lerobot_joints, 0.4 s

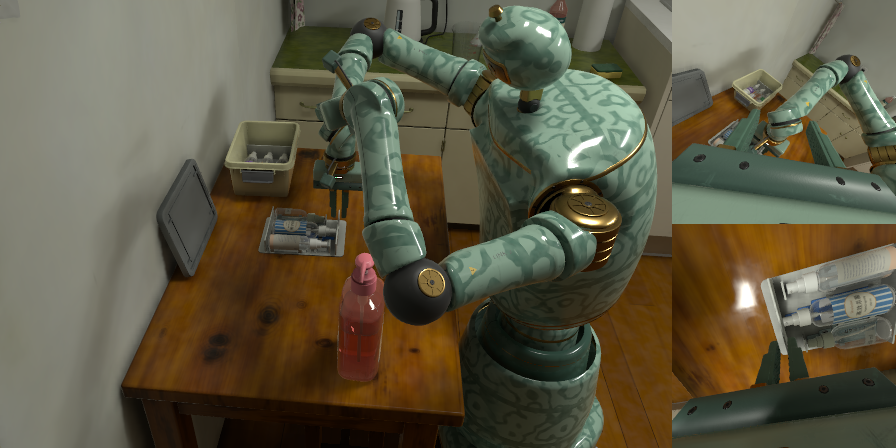R joints 127 35 -116 118 -105 83 -27, 471 -140 824, 0 0 -100, 99 -16 0, 12. L joints 106 28 -54 113 -104 69 4, 484 -53 1127, 17 -89 -43, -94 -28 21, 65. Torso joints 170. Base. Camera 577 949 1618, -7 -79 -60, -100 8 1
{"right_j1.pos": 127.2, "right_j2.pos": 35.2, "right_j3.pos": -116.3, "right_j4.pos": 117.8, "right_j5.pos": -105.3, "right_j6.pos": 82.7, "right_j7.pos": -27.4, "right_grip.pos": 11, "left_j1.pos": 105.8, "left_j2.pos": 28.4, "left_j3.pos": -54.4, "left_j4.pos": 112.7, "left_j5.pos": -104.3, "left_j6.pos": 68.7, "left_j7.pos": 3.5, "left_grip.pos": 59, "t1.pos": 169.7, "forward.pos": 0.0, "left.pos": 0.0, "turn_left.pos": 0.0}

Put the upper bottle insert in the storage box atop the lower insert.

{"right_j1.pos": 123.1, "right_j2.pos": 34.5, "right_j3.pos": -118.1, "right_j4.pos": 117.0, "right_j5.pos": -108.8, "right_j6.pos": 79.5, "right_j7.pos": -25.8, "right_grip.pos": 11, "left_j1.pos": 105.8, "left_j2.pos": 28.4, "left_j3.pos": -54.4, "left_j4.pos": 112.7, "left_j5.pos": -104.4, "left_j6.pos": 68.7, "left_j7.pos": 3.6, "left_grip.pos": 59, "t1.pos": 169.7, "forward.pos": 0.0, "left.pos": 0.1, "turn_left.pos": 0.0}
